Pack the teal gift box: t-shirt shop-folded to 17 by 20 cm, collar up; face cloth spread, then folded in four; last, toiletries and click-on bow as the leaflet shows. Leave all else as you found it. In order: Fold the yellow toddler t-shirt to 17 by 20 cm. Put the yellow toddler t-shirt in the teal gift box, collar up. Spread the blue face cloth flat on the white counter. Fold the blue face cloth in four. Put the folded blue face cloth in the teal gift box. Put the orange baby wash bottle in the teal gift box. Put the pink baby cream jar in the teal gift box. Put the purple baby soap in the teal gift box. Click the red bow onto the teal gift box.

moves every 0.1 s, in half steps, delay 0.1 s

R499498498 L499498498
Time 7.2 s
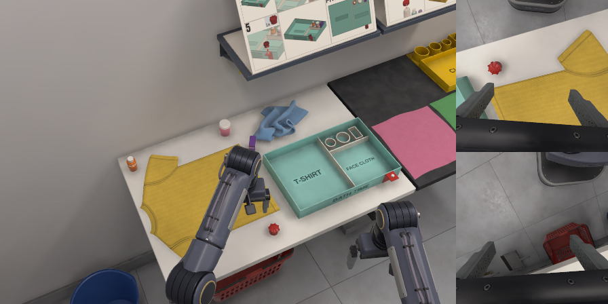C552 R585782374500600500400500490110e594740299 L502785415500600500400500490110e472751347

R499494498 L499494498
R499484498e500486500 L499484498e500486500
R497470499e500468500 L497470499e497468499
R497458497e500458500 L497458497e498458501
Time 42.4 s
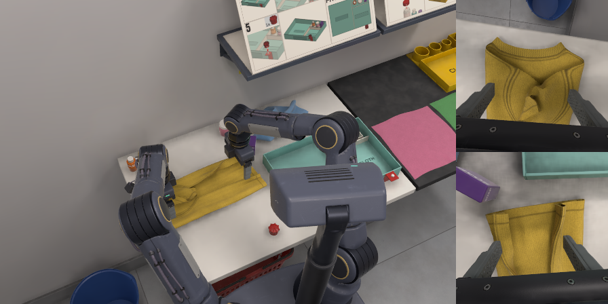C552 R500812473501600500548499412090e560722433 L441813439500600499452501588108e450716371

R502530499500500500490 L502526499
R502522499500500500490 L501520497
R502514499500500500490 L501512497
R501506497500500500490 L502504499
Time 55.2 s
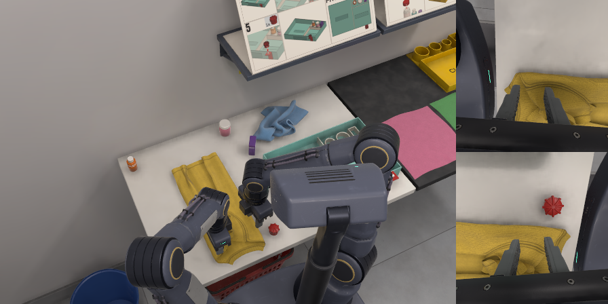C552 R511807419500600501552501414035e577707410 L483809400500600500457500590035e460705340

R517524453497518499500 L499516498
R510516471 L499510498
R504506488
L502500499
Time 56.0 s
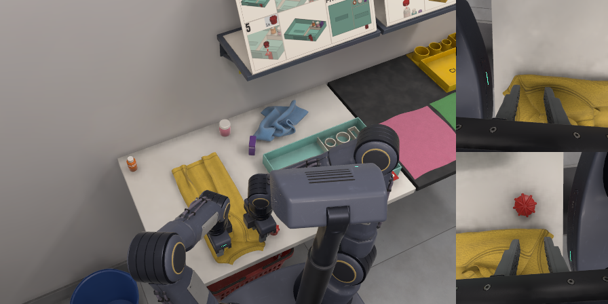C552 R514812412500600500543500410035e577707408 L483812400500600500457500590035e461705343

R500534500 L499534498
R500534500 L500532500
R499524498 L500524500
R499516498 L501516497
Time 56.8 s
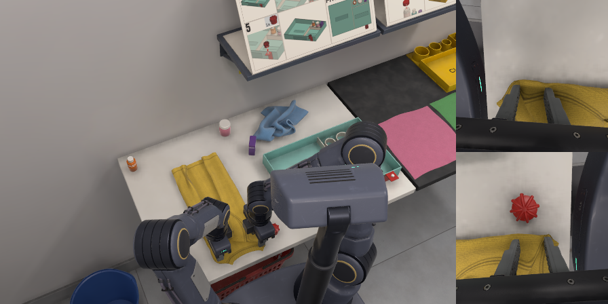C552 R514820412500600500543500410035e570708411 L483820400500600500457500590035e462705350

R499506503 L499506503
R501506502498500501495 L499506503499500498495
R499506503 L499506503
R499506503499500498496 L499506503498500501495
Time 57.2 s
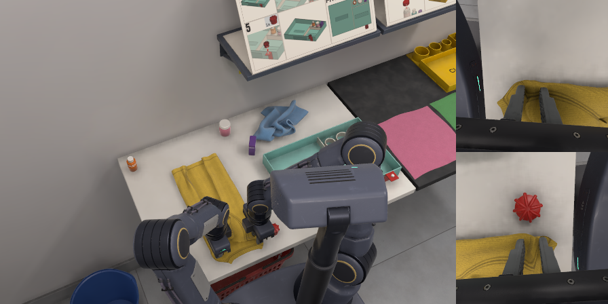C552 R513820413500600500543501410021e570708412 L482820401500600501457500590021e462705350

R500506504 L497506503
R500506504498500501495 L499506503500500500495
R500506504 L497506503
R500506504500500500494 L499506503499500498494
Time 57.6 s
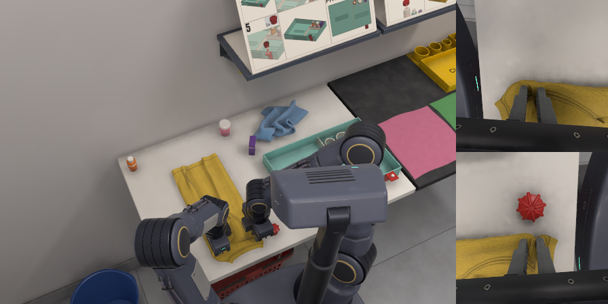C552 R513820414500600500543500410012e570708412 L482820402500600500457499590013e462705351

R498506505 L498506505
R500504504 L497504503
hold
hold
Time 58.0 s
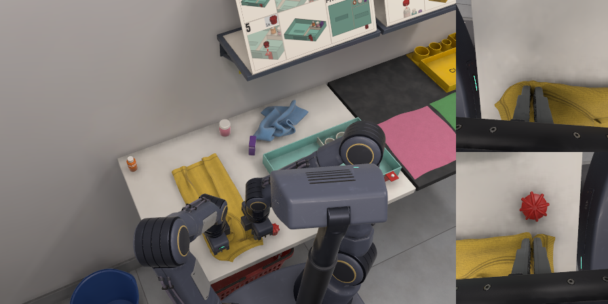C552 R512820415500600500543500410005e570708412 L482820403500600500457500590005e462706351

hold
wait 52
R501494502 L500492500
R501482504 L498482501
R501474504 L497474503
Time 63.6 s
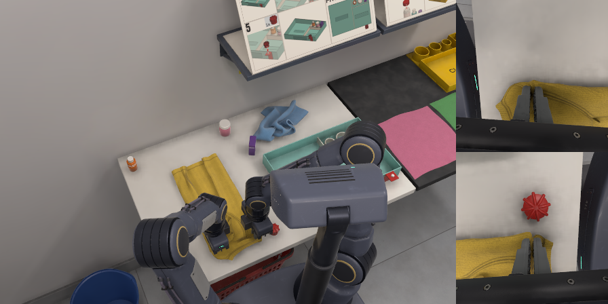C552 R512819415500600500543500410005e570708412 L481819403500600500457500590005e462706351

R500468504 L498470505
R496468508497500499500 L496468508497500499500
R494468513495500498500 L494468513495500498500
R489470523494500496500 L491468521493500498500
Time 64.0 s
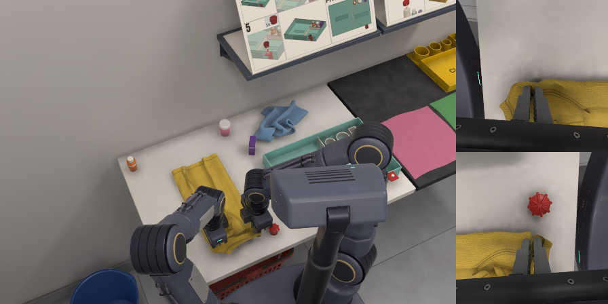C552 R512812417500600499543499410005e574708411 L480812405501600499457502590005e461705347

R487470528492500496500 L488470526493500498500
R485472533492500496500 L486472531492500496500e508502521
R482472539492500495500 L484472536492500495500
R479476546490500495500 L479476542490500495500
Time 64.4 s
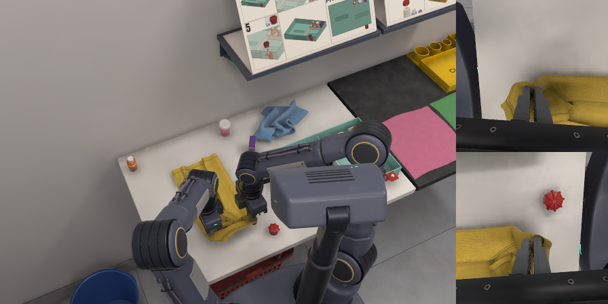C552 R508806424503600493543492410005e573708413 L477806411504600493457508590005e461706350

R475480554490500495500 L476480550490500495500
R471482564490500495500 L473484559490500495500
R467486572489500493500 L469486565488500496500
R465490577487500494500 L466490570488500496500
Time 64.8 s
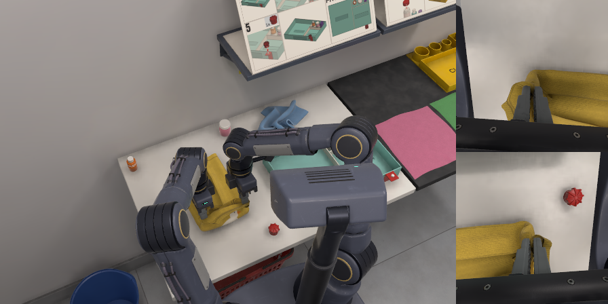C552 R502801437507599485542483411005e567712420 L472801423508599485458517589005e462708360

R466494575490500495500 L466494570490500495500
R466496575492500496500 L468496569492500496500
R468500568495500498500 L470498562495500498500
R471500564497500499500 L471500560497500497500
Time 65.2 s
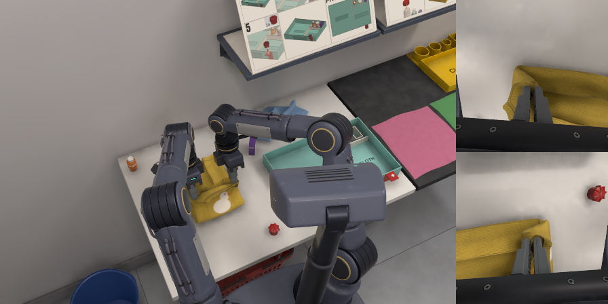C552 R494800454511597477541474413005e556721431 L464800439511597477458525587005e461715377

R474500557497500499500 L475500552497500499500
R485500533 L486500531
L496500508500500500500
R501498497
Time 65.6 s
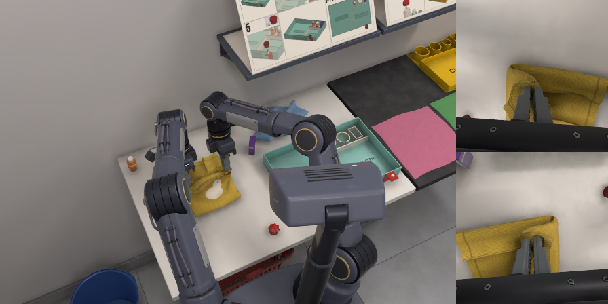C552 R490800464512596475541472413005e548729437 L460801449512596475459528587005e460723387

hold
hold
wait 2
R494500513 L493500511
R487500528 L488500524
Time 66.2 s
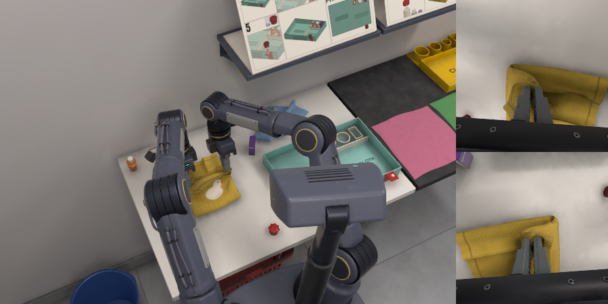C552 R490800464512596475541472413005e548729437 L460800448512596475459528587005e460723387

R484506538 L484506532
R484510538 L485510533
R482524539 L484524536
R482538539 L482538539
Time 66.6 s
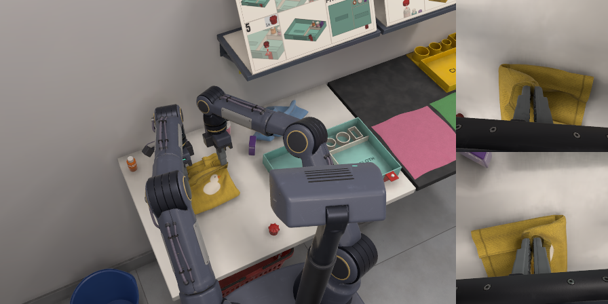C552 R486802471512596475541472413005e542735440 L456802455512596475459528587005e459728393

R485544533 L483546534
R486542526 L486542526
R492532518 L492530518
R495520510 L495520510
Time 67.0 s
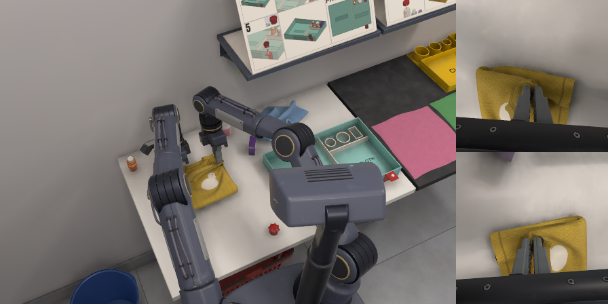C552 R482811479512596475541472413005e536745444 L453811463512596475459528587005e458738401

R498510507 L498512505
R500508504 L499508503
hold
hold
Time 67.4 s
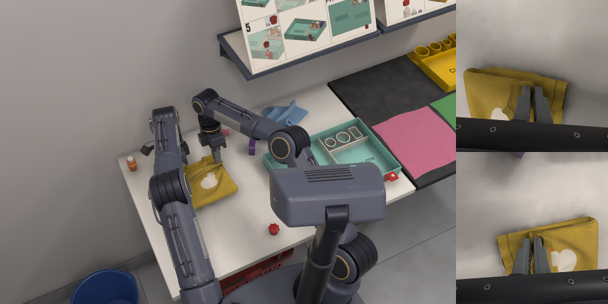C552 R482814481512596475541472413005e534748445 L452814465512596475459528587005e458741404

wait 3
R501498497
hold
hold
R501498497500500500507 L500498500500500500507
R501498497500500500519 L500496500500500500519
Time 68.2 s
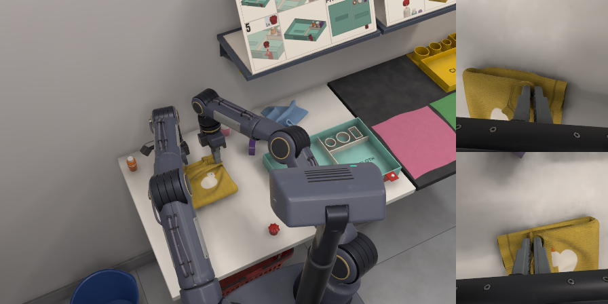C552 R481814481512596475541472413005e534748445 L452814465512596475459528587005e458741404

R502498499
R502496499
L501496497
R499494498 L501494497
